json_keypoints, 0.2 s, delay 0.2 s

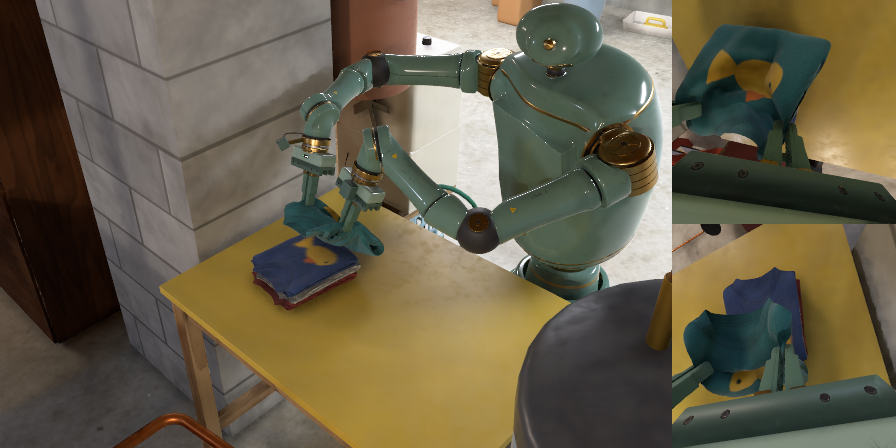R 628 -194 166, 28 24 -93, 34 -93 -14, 5. L 581 -65 164, 36 -5 -93, -24 96 -15, 7. Base. Camera 1030 1181 1098, -26 -77 -58, -94 35 -3
{"right": {"points": [595.2, -223.0, 277.4, 624.1, -182.0, 167.6, 632.7, -205.3, 164.1]}, "left": {"points": [537.0, -59.5, 275.5, 577.5, -52.8, 162.0, 584.0, -78.2, 165.9]}, "base": [0.0, 0.0, 0.000]}

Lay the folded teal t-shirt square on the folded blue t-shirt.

{"right": {"points": [602.2, -223.9, 263.7, 632.3, -181.8, 154.7, 641.4, -204.8, 151.2]}, "left": {"points": [540.2, -62.4, 262.0, 582.4, -54.3, 149.2, 589.3, -79.7, 153.0]}}
